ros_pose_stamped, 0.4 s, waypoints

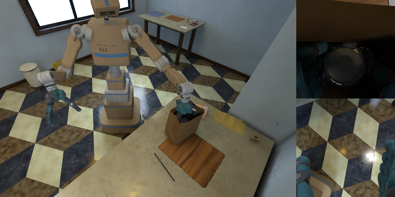R 647 -250 158, 39 24 -89, 42 -91 -6, 156, tips 0 -96 181, 43 93 184, 14 93 184, -14 93 184, -43 93 184. L 700 587 128, 29 10 -95, 55 -83 8, 74, tips 0 51 180, 43 -48 183, 14 -48 183, -14 -48 183, -43 -48 183. Camera 1305 304 972, -71 3 -71, 1 100 3
right_pose: {position: {x: 0.6470, y: -0.2502, z: 0.1576}, orientation: {x: -0.951, y: -0.204, z: -0.221, w: 0.077}}
right_gripper: {position: 0.1564}
right_thumb: {thumb_x: 0.0000, thumb_y: -0.0958, thumb_z: 0.1806}
right_index: {index_x: 0.0427, index_y: 0.0929, index_z: 0.1837}
right_middle: {middle_x: 0.0142, middle_y: 0.0929, middle_z: 0.1837}
right_ring: {ring_x: -0.0142, ring_y: 0.0929, ring_z: 0.1837}
right_little: {little_x: -0.0427, little_y: 0.0929, little_z: 0.1837}
left_pose: {position: {x: 0.7001, y: 0.5873, z: 0.1280}, orientation: {x: -0.944, y: -0.290, z: -0.157, w: 0.004}}
left_gripper: {position: 0.0737}
left_thumb: {thumb_x: 0.0000, thumb_y: 0.0514, thumb_z: 0.1798}
left_index: {index_x: 0.0427, index_y: -0.0481, index_z: 0.1833}
left_middle: {middle_x: 0.0142, middle_y: -0.0482, middle_z: 0.1833}
left_ring: {ring_x: -0.0142, ring_y: -0.0481, ring_z: 0.1833}
left_little: {little_x: -0.0427, little_y: -0.0481, little_z: 0.1833}

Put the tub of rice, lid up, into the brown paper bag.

right_pose: {position: {x: 0.6471, y: -0.2501, z: 0.1575}, orientation: {x: -0.950, y: -0.204, z: -0.222, w: 0.077}}
left_pose: {position: {x: 0.7014, y: 0.5857, z: 0.1117}, orientation: {x: -0.944, y: -0.290, z: -0.156, w: 0.004}}
left_gripper: {position: 0.0591}
left_thumb: {thumb_x: 0.0000, thumb_y: 0.0380, thumb_z: 0.1781}
left_index: {index_x: 0.0427, index_y: -0.0419, index_z: 0.1832}
left_middle: {middle_x: 0.0142, middle_y: -0.0410, middle_z: 0.1825}
left_ring: {ring_x: -0.0142, ring_y: -0.0419, ring_z: 0.1825}
left_little: {little_x: -0.0427, little_y: -0.0419, little_z: 0.1825}
